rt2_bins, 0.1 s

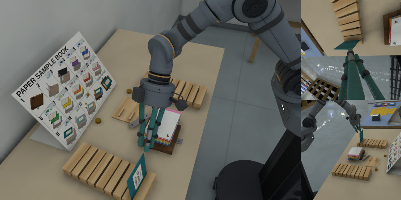R 586 279 191, 12 49 -86, 20 -86 -46, 23. Base. Camera 514 709 832, 9 -69 -72, -99 -13 0

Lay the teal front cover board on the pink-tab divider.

0 129 130 123 128 128 128 209 128 128 128
